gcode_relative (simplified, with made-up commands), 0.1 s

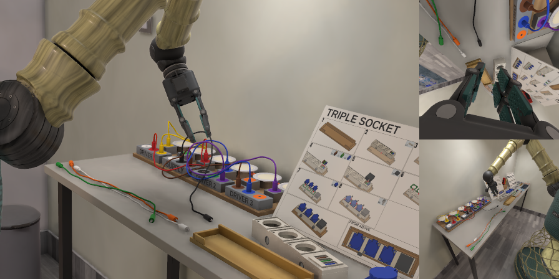R 599 -359 1046, -34 -53 -78, 42 -83 38, 28. Camera -924 -935 1422, 91 33 -24, 35 -94 4

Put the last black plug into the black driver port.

G91 G1 X-11.3 Y-9.9 Z-12.2 A-0.3 B3.6 C1.8 S27.9
